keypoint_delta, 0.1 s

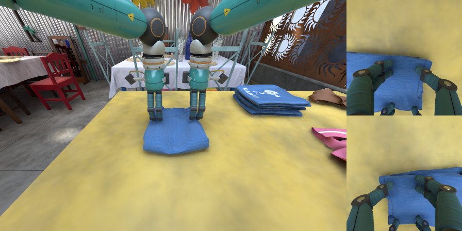R 71 219 342, -2 100 1, 0 1 -100, 45, tips 0 -32 146, 12 30 146, -12 30 146. L -53 222 340, 0 100 -1, 0 1 100, 46, tips 0 32 146, 12 -31 147, -12 -31 147. Base. Head 0 35. Camera 1058, 0 57 82, 100 0 0

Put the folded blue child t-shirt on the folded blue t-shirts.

R500502500500500505500500496t500500499i500500500m500500500 L500502500500500505500500496t500500500i500500500m500500500 B500500500
